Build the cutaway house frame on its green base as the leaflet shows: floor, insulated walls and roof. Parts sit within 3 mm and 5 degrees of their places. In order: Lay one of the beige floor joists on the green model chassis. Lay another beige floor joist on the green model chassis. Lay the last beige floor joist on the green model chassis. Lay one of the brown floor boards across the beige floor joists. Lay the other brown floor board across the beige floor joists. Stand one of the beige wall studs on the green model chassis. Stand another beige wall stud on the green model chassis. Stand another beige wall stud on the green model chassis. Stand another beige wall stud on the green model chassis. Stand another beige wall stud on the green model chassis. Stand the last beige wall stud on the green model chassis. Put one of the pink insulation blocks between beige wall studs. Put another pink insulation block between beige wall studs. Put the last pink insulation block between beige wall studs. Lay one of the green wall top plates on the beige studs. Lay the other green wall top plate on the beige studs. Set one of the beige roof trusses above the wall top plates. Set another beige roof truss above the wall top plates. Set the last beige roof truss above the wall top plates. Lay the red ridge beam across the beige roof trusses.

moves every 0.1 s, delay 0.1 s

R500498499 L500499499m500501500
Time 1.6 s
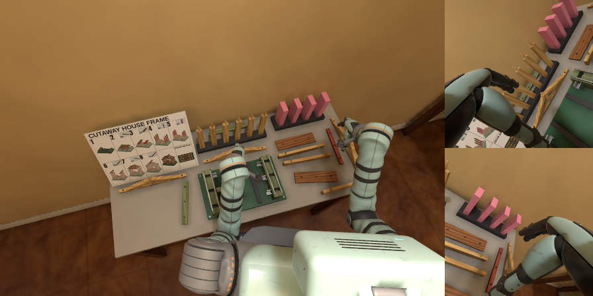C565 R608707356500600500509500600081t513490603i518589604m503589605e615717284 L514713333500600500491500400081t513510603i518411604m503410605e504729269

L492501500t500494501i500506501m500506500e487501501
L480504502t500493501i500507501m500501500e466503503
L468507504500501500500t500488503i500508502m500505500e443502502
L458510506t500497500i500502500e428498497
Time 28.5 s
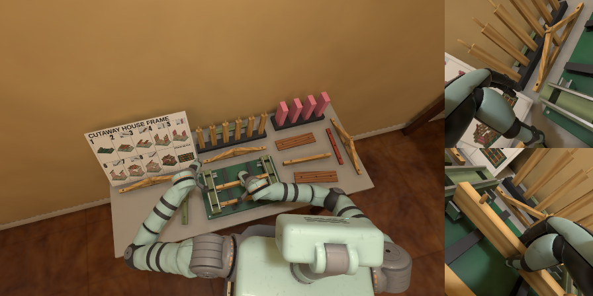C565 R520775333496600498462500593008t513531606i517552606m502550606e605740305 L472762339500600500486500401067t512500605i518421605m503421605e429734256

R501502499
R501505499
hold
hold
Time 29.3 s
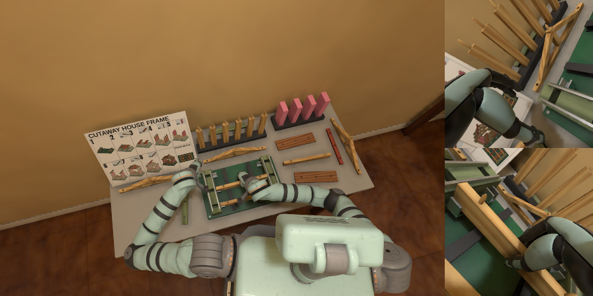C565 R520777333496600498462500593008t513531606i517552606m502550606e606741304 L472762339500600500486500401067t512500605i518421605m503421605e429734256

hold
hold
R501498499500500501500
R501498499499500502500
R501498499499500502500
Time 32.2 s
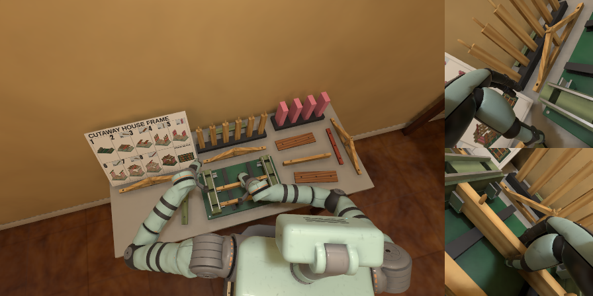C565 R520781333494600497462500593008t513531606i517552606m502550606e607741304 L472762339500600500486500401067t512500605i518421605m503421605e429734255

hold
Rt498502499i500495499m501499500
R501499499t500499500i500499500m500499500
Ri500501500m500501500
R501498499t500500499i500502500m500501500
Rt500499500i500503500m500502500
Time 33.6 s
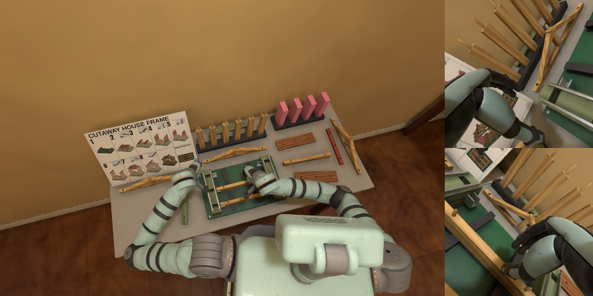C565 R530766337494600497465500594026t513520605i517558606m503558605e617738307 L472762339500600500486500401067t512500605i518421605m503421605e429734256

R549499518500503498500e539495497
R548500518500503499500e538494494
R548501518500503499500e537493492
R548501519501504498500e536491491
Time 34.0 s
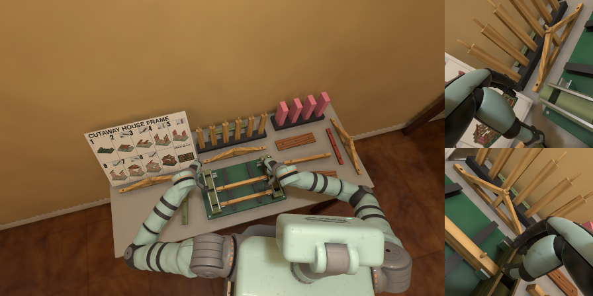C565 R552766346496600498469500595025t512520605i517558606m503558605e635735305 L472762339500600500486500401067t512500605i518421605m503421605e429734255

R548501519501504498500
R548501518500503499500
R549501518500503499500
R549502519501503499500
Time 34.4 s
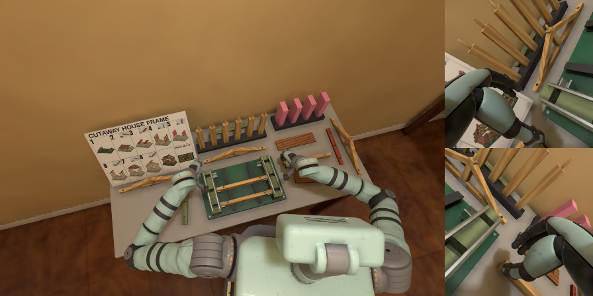C565 R573767355497600499474501597025t512520605i517558606m503558605e650731300 L472762339500600500486500401067t512500605i518421605m503421605e429734255

R548503519501503499500
R548503518500503498500
R545504517500503498500
R530512511501502499500
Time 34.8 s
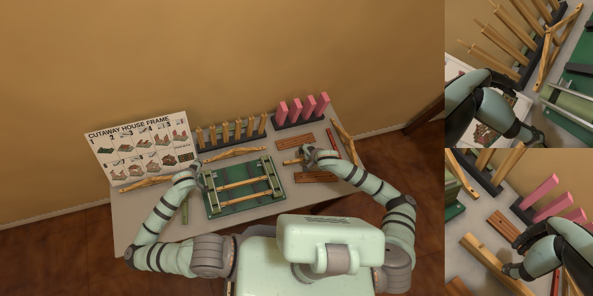C565 R592769363499600499478501598025t512520605i517558606m503558605e658727296 L472762339500600500486500401067t512500605i518421605m503421605e429734255

R514519504
R505513500501501500500
R501503499
hold
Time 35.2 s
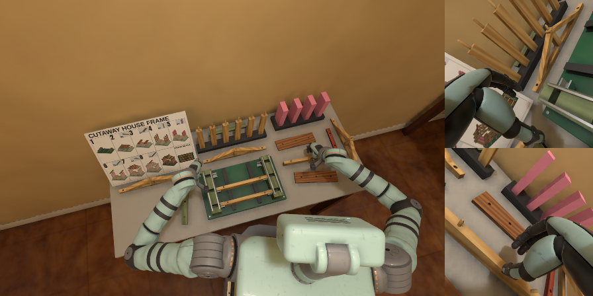C565 R601775367500600500480500598025t512520605i517558606m503558605e660728293 L472762339500600500486500401067t512500605i518421605m503421605e429734255

hold
hold
R500507499t500498500i500502500m500502500
R500515499
R499521499
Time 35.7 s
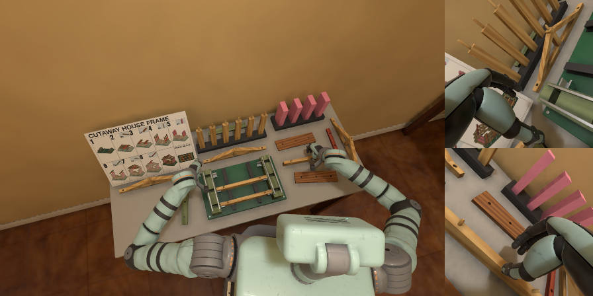C565 R601778367500600500480500598027t512520605i517559606m503559605e659730292 L472762339500600500486500401067t512500605i518421605m503421605e429734255

R499525499
R500524499500500500500
R500518499
R500509499
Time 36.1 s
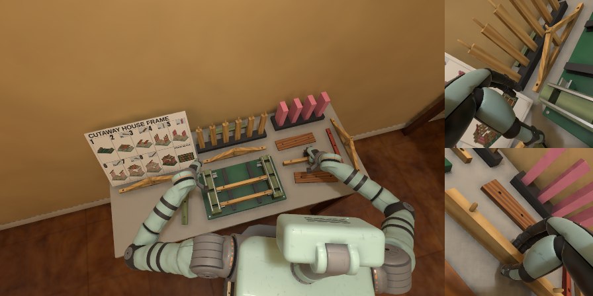C565 R600787367500600500480500598029t512519605i517560606m503560605e657734291 L472762339500600500486500401067t512500605i518421605m503421605e429734255

hold
hold
hold
Rt502514500i500491500m500491500
Rt502516499
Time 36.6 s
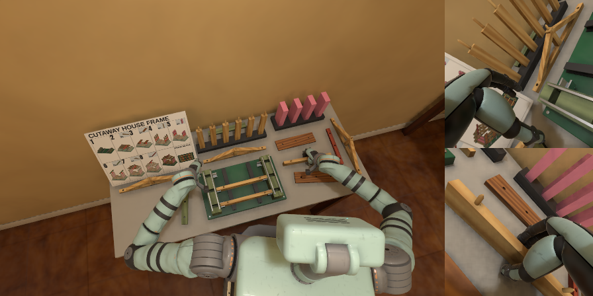C565 R600790367500600500480500598029t512519605i517560606m503560605e656735290 L472762339500600500486500401067t512500605i518421605m503421605e429734255

Ri500491500m500492500
Rt501508499
Rt501510498i500495499m501494499
Rt501515496i500494498m501492498
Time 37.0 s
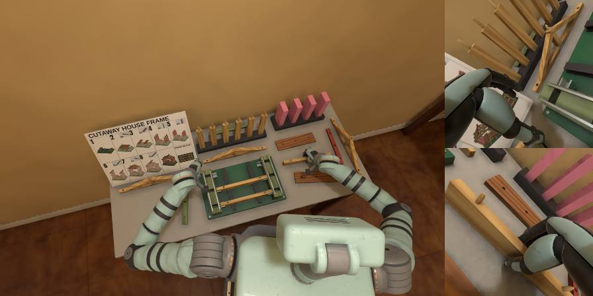C565 R600790367500600500480500598011t514530605i518553606m503553606e656735290 L472762339500600500486500401067t512500605i518421605m503421605e429734255

R500499499t501519493m501490497
Rt500519493m501488495
Rt500519493m500487494
Rt499520493m500486493
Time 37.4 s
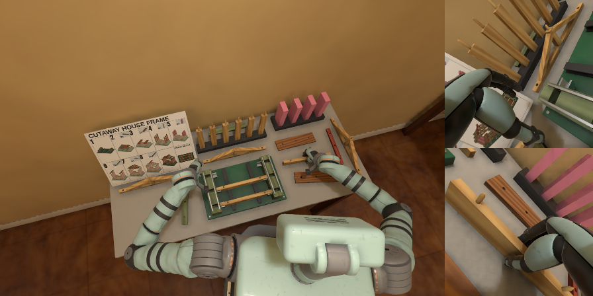C565 R600790367500600500480500598009t514531605i518553606m504552607e656735290 L472762339500600500486500401067t512500605i518421605m503421605e429734255

hold
hold
R501485499
R499471499
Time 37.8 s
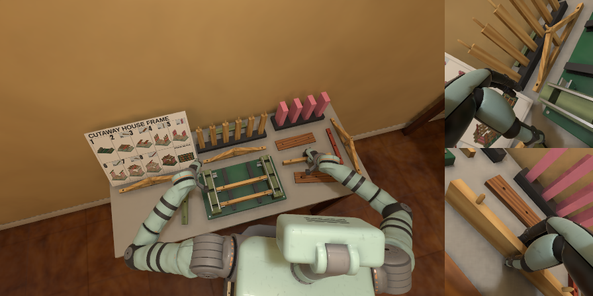C565 R600789367500600500480500598009t513531606i518553606m504552606e657734291 L472762339500600500486500401067t512500605i518421605m503421605e429734255

R489463498e503485511
R480459496500499500500
R470461494
R462466492500499500500
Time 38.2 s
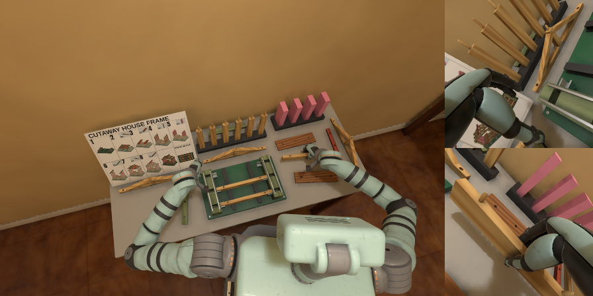C565 R594773366500600500480500598009t514531606i518553606m504552606e656729296 L472762339500600500486500401067t512500605i518421605m503421605e429734255

R457472491
R454478491499499500500
R452483490499498500500
R451487490
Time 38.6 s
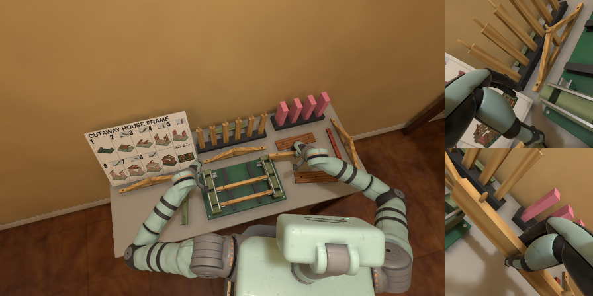C565 R574762362500600500478500598009t514531606i518553606m504552606e643728305 L472762339500600500486500401067t512500605i518421605m503421605e429734255

R451490490500499500500
R450492490
R450496490501499500500
R450499489e458499510
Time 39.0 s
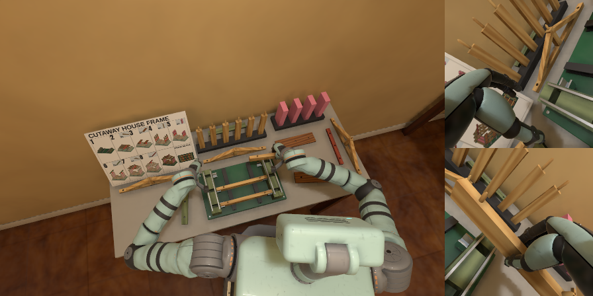C565 R554759358500600499477501597009t514531606i518553606m504552606e629729311 L472762339500600500486500401067t512500605i518421605m503421605e429734255

R450503489500499501500
R451506490500498501500
R452506490
R454507490
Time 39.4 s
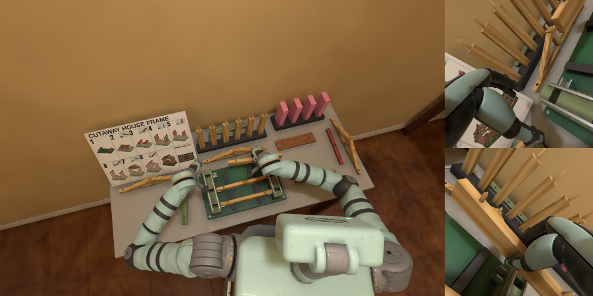C565 R529761353501600499475501597009t514531606i518553606m504551606e605729313 L472762339500600500486500401067t512500605i518421605m503421605e429734255

R466512492
R480515495501499501500
R493509497
R500502499
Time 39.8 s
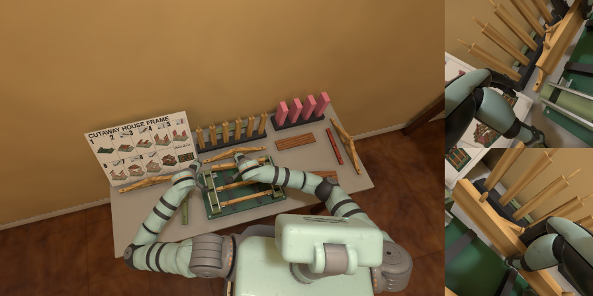C565 R515767350501600500474500597009t514531606i518553606m504551606e595729311 L472762339500600500486500401067t512500605i518421605m503421605e429734256

hold
hold
hold
R502500497499494501500
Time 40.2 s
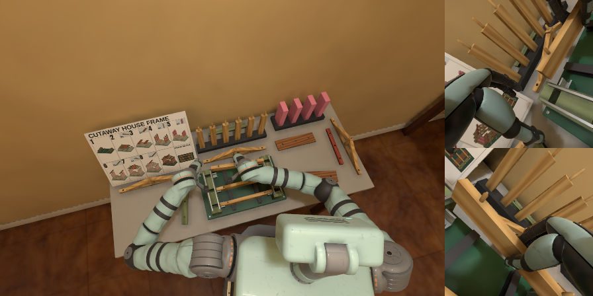C565 R515768350500600500474500597009t514531606i518553606m504551606e595729311 L472762339500600500486500401067t512500605i518421605m503421605e429734255

R503503496498489502500
R503505498
R501506499e502499501
R501504499500499500500
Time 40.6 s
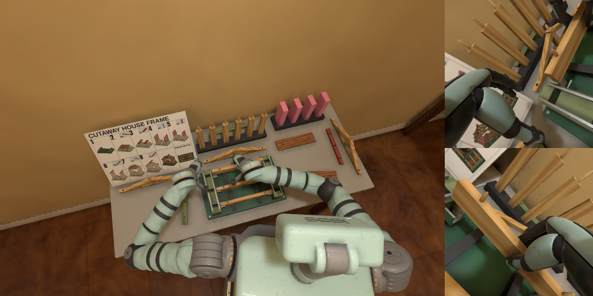C565 R516770350498600498465501594009t514531606i518553606m504551606e598730312 L472762339500600500486500401067t512500605i518421605m503421605e429734256

hold
hold
hold
R500503499
R500507499
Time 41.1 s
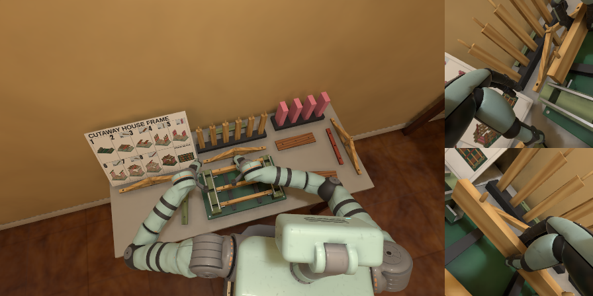C565 R516771350499600498464501593009t514531606i518553606m504551606e599729312 L472762339500600500486500401067t512500605i518421605m503421605e429734256

R501507499
R501506499
hold
hold
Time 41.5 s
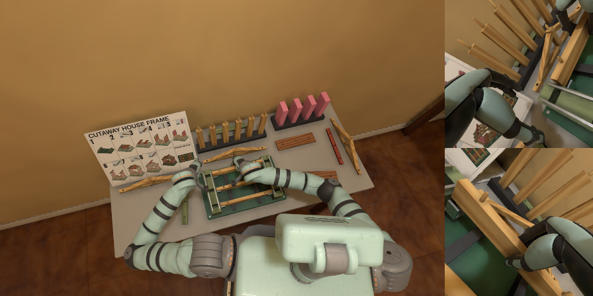C565 R516775350499600498464501593009t514531606i518553606m504551606e598731311 L472762339500600500486500401067t512500605i518421605m503421605e429734256

hold
R501501499
R501504499
R501503499
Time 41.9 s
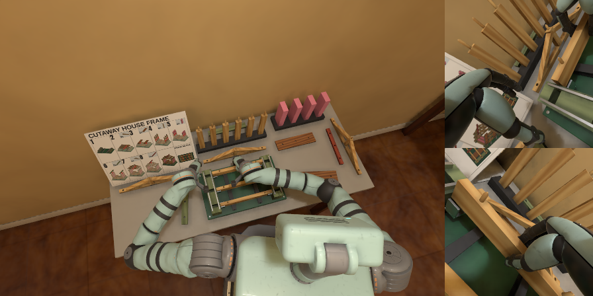C565 R516776350499600498464501593009t514531606i518553606m504551606e598731311 L472762339500600500486500401067t512500605i518421605m503421605e429734256

hold
hold
hold
R501501499
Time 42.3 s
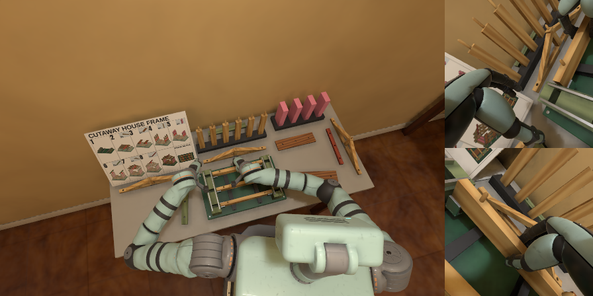C565 R516777350499600498464501593009t514531606i518553606m504551606e598731311 L472762339500600500486500401067t512500605i518421605m503421605e429734256

R501503499
hold
hold
hold
R501501499
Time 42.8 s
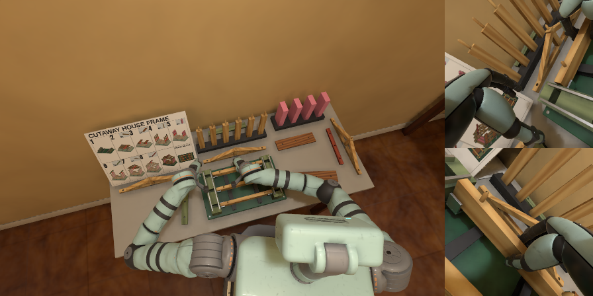C565 R516778350499600498464501593009t514531606i518553606m504551606e598732310 L472762339500600500486500401067t512500605i518421605m503421605e429734256

R501502499
R500501499
hold
hold
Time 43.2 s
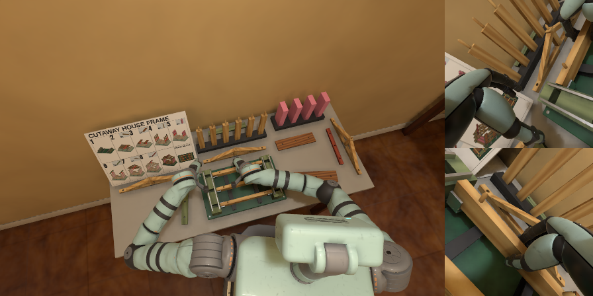C565 R516779350499600498464501593009t513531606i518553606m504551606e598732310 L472762339500600500486500401067t512500605i518421605m503421605e429734256

hold
R501501499
R501503499
R501502499
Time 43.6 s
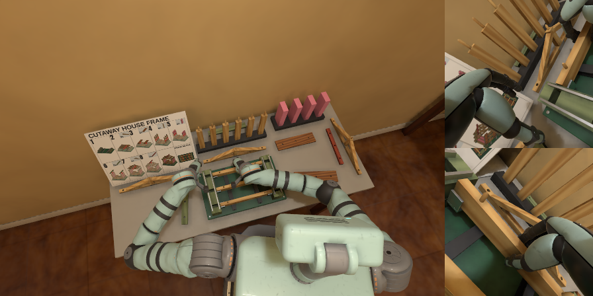C565 R516780350499600498464501593009t513531606i518553606m504551606e598732310 L472762339500600500486500401067t512500605i518421605m503421605e429734256

hold
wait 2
R501499499t498502499i500497499m500499500
Rt500499500i500499500m500499500
Ri500501500m500501500
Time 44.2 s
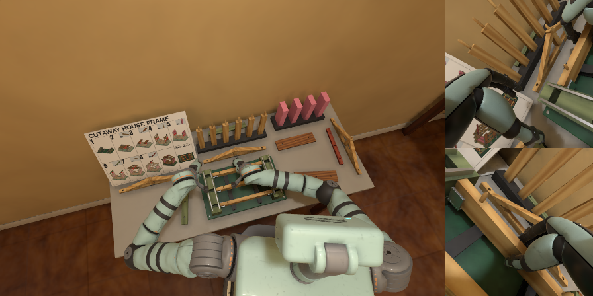C565 R516781350499600498464501593010t513530606i518553606m504552606e598733310 L472762339500600500486500401067t512500605i518421605m503421605e429734256

Rt500499500i500502500m500502500
Ri500503500m500502500
R500495499t500498500i500503500m500503500
R501484499t500491498i500507499m500507499
R502473500t499492499i500505499m500506499
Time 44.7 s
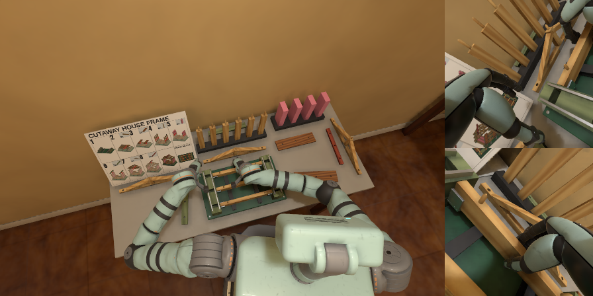C565 R516779350499600498464501593016t513527606i518557606m504555606e598733310 L472762339500600500486500401067t512500605i518421605m503421605e429734256

R508467503500501500500i500502499m500502499e506488509
R516467507t499498500i500498500
R529480515500501500500
R541494522500502500500
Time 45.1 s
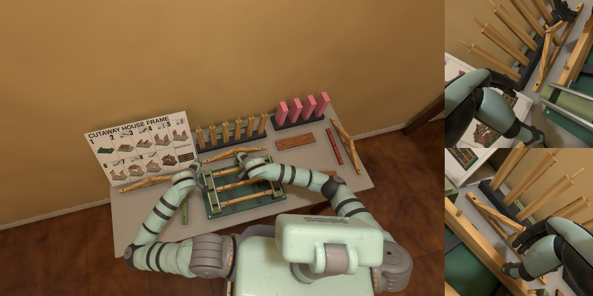C565 R521766353499600498465501594026t513521605i518559605m504558605e601728313 L472762339500600500486500401067t512500605i518421605m503421605e429734256

R545500524500502500500i500499500
R546501524500502499500
R546501524500502499500
R545502524501502500500
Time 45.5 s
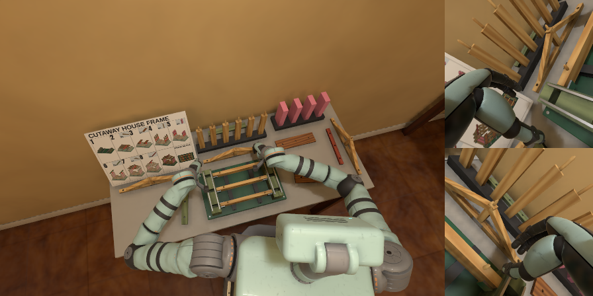C565 R543767366499600498468501595025t513521605i518558605m504558605e620727314 L472762339500600500486500401067t512500605i518421605m503421605e429734255

R545502523501502500500e528493498
R545502524
R545502524500502499500
R546502524
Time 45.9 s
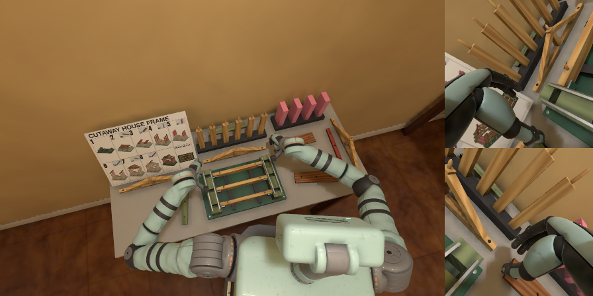C565 R563769377499600499470501596025t513521605i518558605m504558605e632725313 L472762339500600500486500401067t512500605i518421605m503421605e429734255

R546503524501502500500
R545504524501502500500
R545504523501502500500
R542505522501502500500
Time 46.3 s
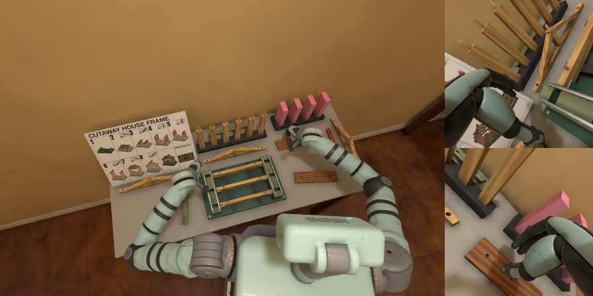C565 R583771389499600500473500596025t513521605i518558605m504558605e639722311 L472762339500600500486500401067t512500605i518421605m503421605e429734255

R528513514
R513519506501501499500
R504513501
hold
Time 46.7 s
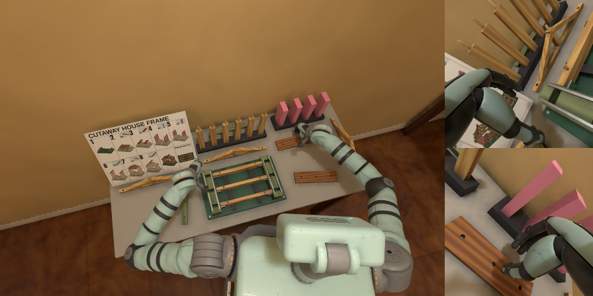C565 R590777393500600500474500597025t513521605i518558605m504558605e639723310 L472762339500600500486500401067t512500605i518421605m503421605e429734255

R501499498500500500500
hold
hold
hold
R500500499t500495499i500505500m500505500
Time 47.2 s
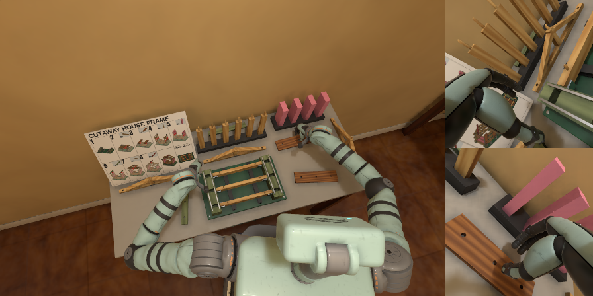C565 R590778393500600500474500597025t513521605i518558605m504558605e639724310 L472762339500600500486500401067t512500605i518421605m503421605e429734255

R500503499t500489499i500510500m500510500
R500511499t500484500i500515500m500515500
R500519499t500482500i500517500m500517500
R500524499
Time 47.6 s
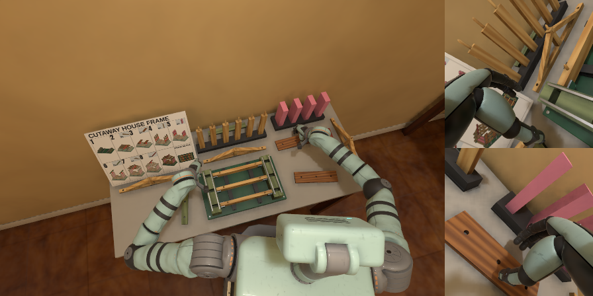C565 R590783393500600500474500597054t512506605i518573606m504572605e637726310 L472762339500600500486500401067t512500605i518421605m503421605e429734255

R500523499
R501514499
hold
hold
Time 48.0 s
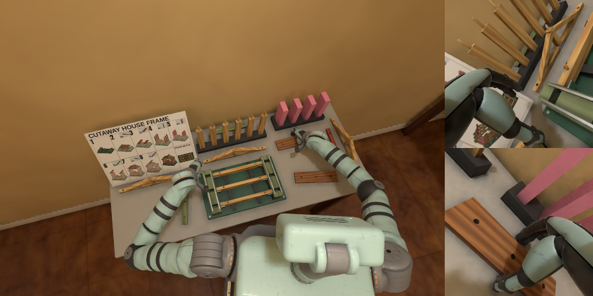C565 R590790393500600500474500597068t512499604i518579605m504579605e634729309 L472762339500600500486500401067t512500605i518421605m503421605e429734255

hold
Rt502514500i500490500m500489500
Rt502515500
Rt502513500i500490500
Rt502509500i500495500m500495500
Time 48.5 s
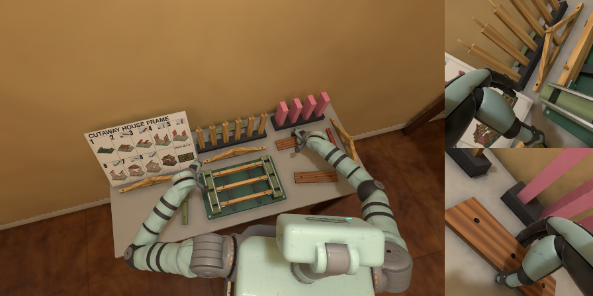C565 R590790393500600500474500597051t514508605i518571606m504571605e635729309 L472762339500600500486500401067t512500605i518421605m503421605e429734255

Rt502514499i500492499m500492499
Ri500492499m500490499
Rm500487498
Rt500514499m500486498
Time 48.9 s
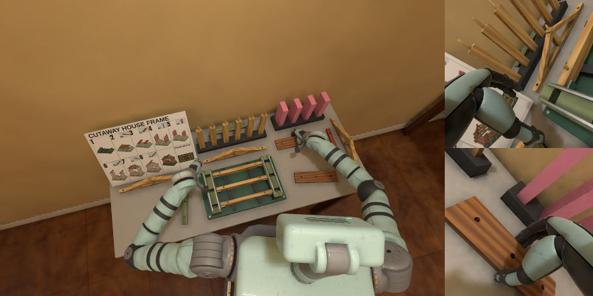C565 R590790393500600500474500597049t515508605i518570605m503569606e635729309 L472762339500600500486500401067t512500605i518421605m503421605e429734255

Rm500486497
Rt499515499i500494500m500486496
hold
hold
